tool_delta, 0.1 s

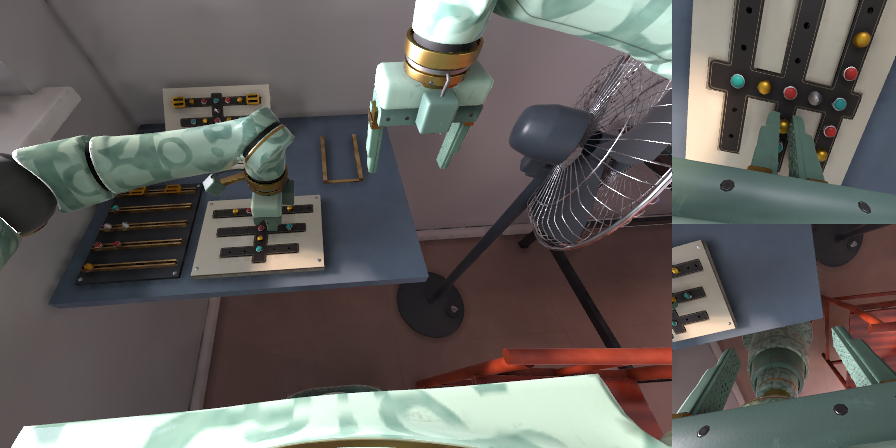R 100 263 282, 0 100 0, 100 0 8, 90. L -132 465 315, -12 99 -1, -8 0 100, 10. Base. Camera 505, 0 83 55, 100 0 0

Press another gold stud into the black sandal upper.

R500500500 L500500501500500500490 B500500500
